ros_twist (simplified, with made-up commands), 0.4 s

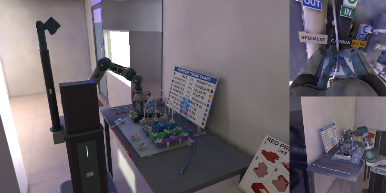R -64 -457 78, -18 0 -98, -81 56 15, 4, tips 0 -12 157, 14 0 157, 0 11 156, -15 0 157. Base. Camera -1490 122 728, 87 -37 -32, -40 -92 -2

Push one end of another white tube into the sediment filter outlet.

twist: {linear: {x: 0.000, y: 0.000, z: 0.015}, angular: {x: 0.00, y: 0.00, z: 0.00}}
gripper: {position: 0.000}
thumb: {thumb_x: 0.000, thumb_y: 0.000, thumb_z: 0.000}
index: {index_x: 0.000, index_y: 0.000, index_z: 0.000}
middle: {middle_x: 0.000, middle_y: 0.000, middle_z: 0.000}
ring: {ring_x: 0.000, ring_y: 0.000, ring_z: 0.000}
cmd_vel: {linear: {x: 0.000, y: 0.000}, angular: {z: 0.000}}
